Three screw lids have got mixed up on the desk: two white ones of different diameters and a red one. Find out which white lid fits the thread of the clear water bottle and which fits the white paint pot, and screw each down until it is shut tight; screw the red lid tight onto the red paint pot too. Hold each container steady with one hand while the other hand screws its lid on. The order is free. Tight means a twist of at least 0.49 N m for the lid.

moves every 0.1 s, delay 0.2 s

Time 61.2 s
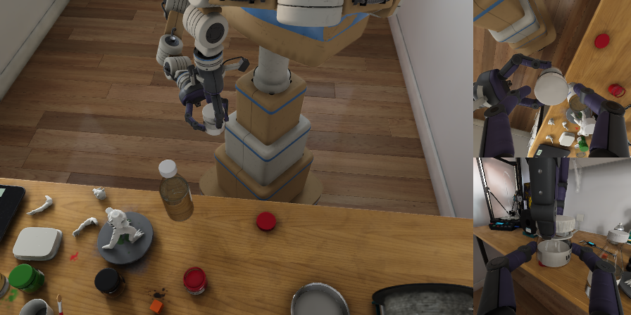C555 R488666393549500413413500451047t500470646i500534646e456657510 L489654391501600500549500413068t500543646i500458647e530564363

L501498501500464500500e499499502
L501499501500477500500t500495500i500505500
hold
L501499500500498500500t500495500i500505500
Lt500495500i500505500
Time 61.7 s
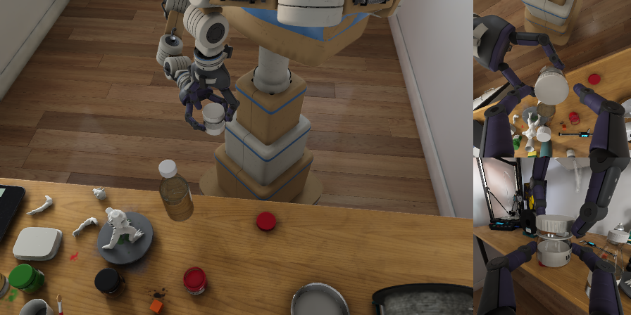C555 R488666393549500413413500451047t500470646i500534646e456657510 L489654391500600500591500459064t500541646i500460647e530563364

Lt500495500i500505500
L501498501t500495500i500505500
Lt500495500i500505500
Lt500495500i500501500
Lt500493499i500510498
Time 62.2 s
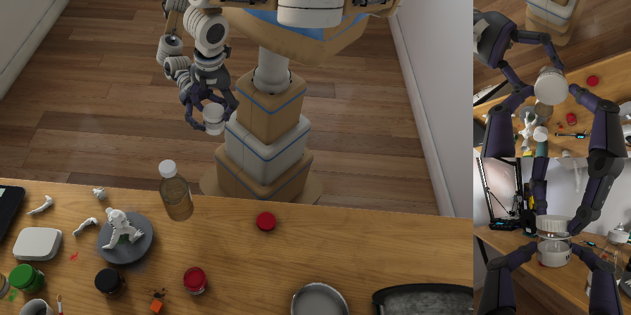C555 R488666393549500413413500451047t500470646i500534646e456657510 L489654391500600500591500459051t500534646i500466647e530563364

L501499501t500480494i500531490
Lt500469487i500548478
Lt500465485i500550475
L501499501t500464485i500551474
L501500501500501500500t500465485
